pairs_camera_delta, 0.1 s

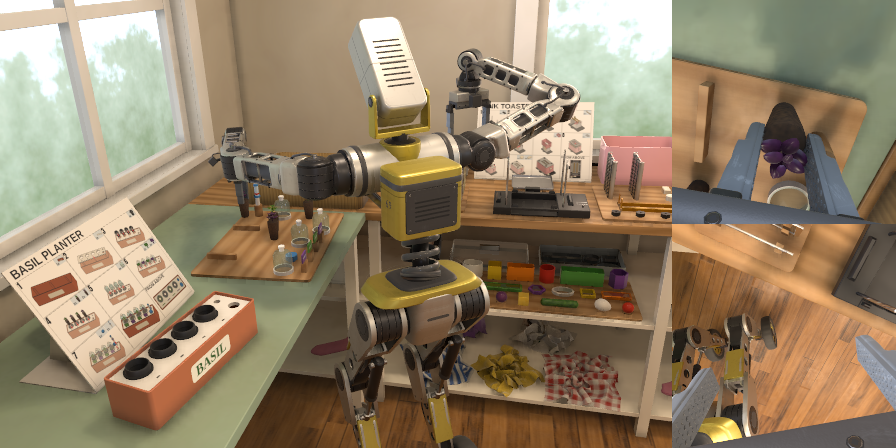R 404 -288 1828, 5 92 39, 93 -18 31, 110. L -308 -86 1982, 6 92 39, 21 -39 90, 32. Base. Camera 1583, -6 -92 -39

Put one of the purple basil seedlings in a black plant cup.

R: position x=+0 y=+0 z=+0 | L: position x=-9 y=-1 z=-44 rotation rx=+0.1 ry=+1.4 rz=+0.7 grip=-6 | base forward=+0 left=+0 turn_left=+0.0
